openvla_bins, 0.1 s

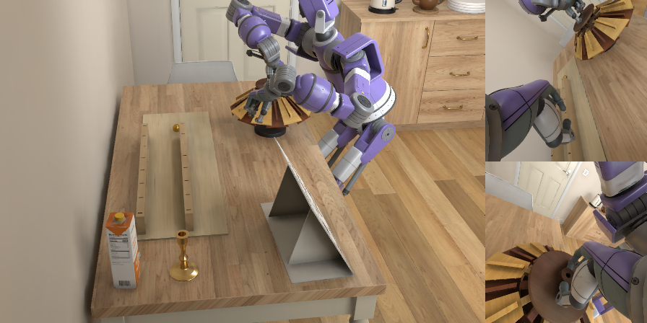R 125 -326 2411, -1 87 50, 39 -45 80, 14, tips 19 27 107, 18 66 108, 6 45 63, -10 43 56. L 36 -141 1986, -36 87 33, 41 46 -79, 10, tips 17 -29 106, 18 -65 108, 6 -44 74, -10 -41 65. Base. Camera 1147, 1 -86 -50

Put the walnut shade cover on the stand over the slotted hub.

129 129 129 128 128 128 0 128 128 128 128 128 128 128 128 128 128 128 128 128 128 128 128 128 128 25 128 128 128 128 128 128 128 128 128 128 128 128 128 128 128
